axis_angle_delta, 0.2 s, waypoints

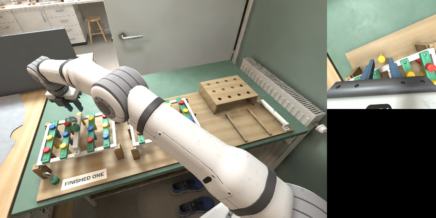R 762 313 124, 16 -10 -98, -52 -85 0, 36. Base. Camera 104 221 632, 63 -33 -70, -49 -87 -3

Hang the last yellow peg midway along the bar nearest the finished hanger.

position: 0.0 0.0 -2.4; rotation: 0.06 -0.09 0.99 0.9
base: 0.0 0.0 0.0
